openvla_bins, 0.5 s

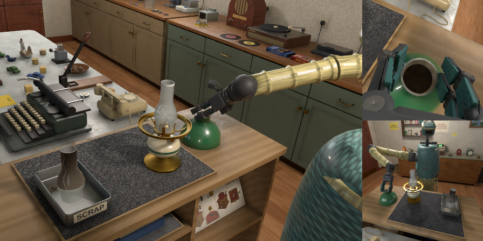R 83 -35 1408, -59 35 73, 67 -30 68, 58. Camera 742, 8 -88 -47

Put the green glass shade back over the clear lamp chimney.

133 81 103 128 128 128 104
